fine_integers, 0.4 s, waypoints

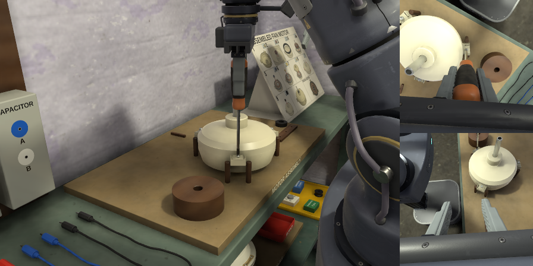R 331 -342 277, 1 70 -71, 100 0 1, 46. L 383 -34 231, 0 0 -100, -38 93 0, 29. Base. Camera 60 577 405, 53 -77 -37, -83 -56 -3
33099,-34163,27695,-17644,-17681,-7309,4644,38261,-3429,23065,-6030,30814,34,2888,0,0,0

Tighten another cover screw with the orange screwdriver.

32991,-34143,27745,-17648,-17695,-7331,4644,39387,-3164,25774,-14024,28102,27,41,5,4,0
